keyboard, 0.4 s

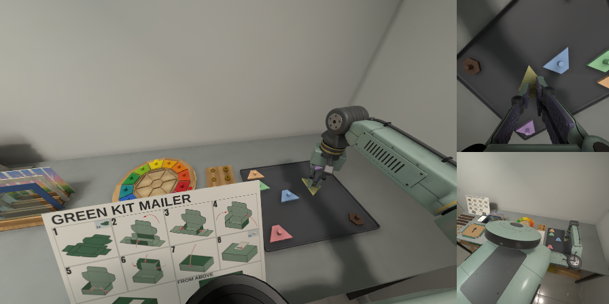R 307 449 373, 1 100 0, -89 1 45, 11. Base. Camera 1342, 0 64 77, 100 0 0

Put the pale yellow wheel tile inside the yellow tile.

> a91 r2 w15 e16 x11
